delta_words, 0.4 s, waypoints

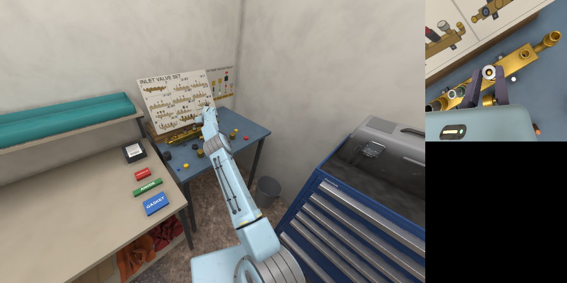R -57 527 906, -19 67 72, 96 -1 26, 24. Head -13 38. Camera 1459, 0 62 78, 100 0 0

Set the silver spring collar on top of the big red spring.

R down 1 tipaway 0 open 15 E500499
